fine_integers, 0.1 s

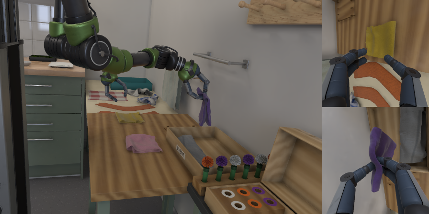R 624 21 227, 56 -26 -79, -81 3 -58, 0, tips 0 -7 143, 12 8 145, -12 9 146. L 326 403 108, 52 -29 -80, -84 0 -54, 39, tips 0 29 146, 12 -28 147, -12 -27 146. Camera 199 -919 455, 25 93 -28, 97 -23 10
62370,2099,22697,-18287,20506,-8658,0,0,-652,14288,1152,760,14472,-1151,886,14562,32559,40333,10800,-18987,20715,-8835,3909,0,2874,14559,1151,-2757,14686,-1152,-2734,14640

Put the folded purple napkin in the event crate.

62403,2081,20268,-18287,20492,-8651,0,0,379,13790,1152,-104,14090,-1151,-130,14134,32477,40270,8363,-18987,20714,-8828,3919,0,2859,14557,1152,-2709,14681,-1152,-2702,14636
